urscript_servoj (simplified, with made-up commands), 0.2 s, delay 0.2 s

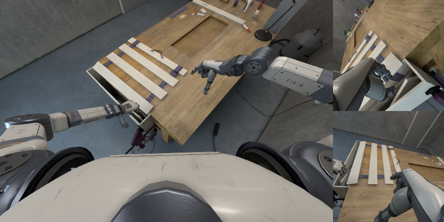R joints 68 75 -82 120 -101 40 -150, 408 -158 1164, -12 31 -94, 93 38 1, 72, tips 15 -13 123, 15 106 124, 6 44 74, -10 41 66, -22 40 59. L joints 40 50 -96 77 39 -6 10, 386 210 872, 9 11 -99, -64 77 2, 17, tips 15 -31 124, 21 -63 125, 4 -63 125, -13 -63 121, -28 -65 109. Torso joints 815. Camera 97 -2 1582, 38 -1 -93, -3 -100 0
right: servoj([1.1882, 1.3011, -1.4281, 2.0872, -1.7679, 0.7008, -2.6259])
right: rq_move(63)
right: set_thumb([0.015, -0.013, 0.123])
right: set_index([0.015, 0.106, 0.124])
right: set_middle([0.006, 0.044, 0.074])
right: set_ring([-0.010, 0.041, 0.066])
right: set_little([-0.022, 0.040, 0.059])
left: servoj([0.6998, 0.8739, -1.6811, 1.3512, 0.6738, -0.1024, 0.1755])
left: rq_move(210)
left: set_thumb([0.015, -0.031, 0.124])
left: set_index([0.021, -0.063, 0.125])
left: set_middle([0.004, -0.063, 0.125])
left: set_ring([-0.013, -0.063, 0.121])
left: set_little([-0.028, -0.065, 0.109])
set_torso([0.815])

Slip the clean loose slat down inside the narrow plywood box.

right: rq_move(62)
right: set_thumb([0.015, -0.013, 0.122])
right: set_index([0.016, 0.106, 0.124])
right: set_ring([-0.010, 0.040, 0.065])
left: servoj([0.7279, 1.0428, -1.6617, 1.5799, 0.6688, -0.1735, 0.1775])
left: set_ring([-0.012, -0.063, 0.121])
